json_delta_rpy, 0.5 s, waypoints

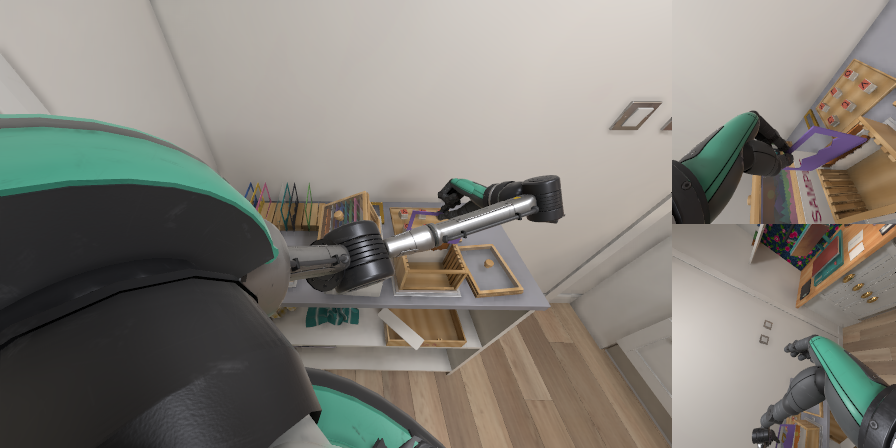R 417 -385 556, 52 86 3, 82 -48 -32, 96, tips 15 -12 123, 21 106 124, 4 106 125, -13 107 122, -28 104 102. L 563 184 239, -24 43 -87, -70 -70 -15, 0, tips 15 -40 125, 17 -52 126, 7 -43 67, -10 -41 59, -22 -41 54. Base. Head 45 46. Camera 57 55 670, 49 49 -72, 71 -71 0

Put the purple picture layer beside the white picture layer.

{"right": {"position": {"x": 0.1, "y": 1.3, "z": 0.4}}, "left": {"position": {"x": -2.3, "y": -2.9, "z": -5.3}, "rotation": {"roll": -0.2, "pitch": 0.8, "yaw": 1.0}, "thumb": {"thumb_x": 1.4, "thumb_y": -6.9, "thumb_z": -2.0}, "index": {"index_x": 0.5, "index_y": 6.6, "index_z": -1.9}, "middle": {"middle_x": 0.0, "middle_y": -1.0, "middle_z": -1.0}, "ring": {"ring_x": -0.1, "ring_y": -0.6, "ring_z": -0.6}, "little": {"little_x": 0.6, "little_y": 0.6, "little_z": 0.6}}, "base": {"forward": 0.1, "left": 0.1, "turn_left": 0.0}, "head": {"pan": -0.1, "tilt": 0.0}}
